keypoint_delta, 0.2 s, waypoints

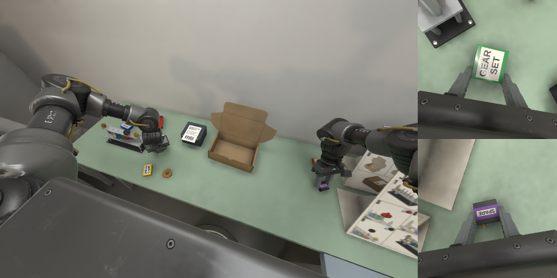R 534 647 246, 9 90 -43, -98 0 -19, 39. L -276 644 449, -19 92 35, 89 1 46, 54. Base. Camera 665, 0 78 63, 100 0 0

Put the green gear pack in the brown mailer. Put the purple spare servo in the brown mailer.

R499500500491500498510500502 L499502500492501496509501505 B500500500
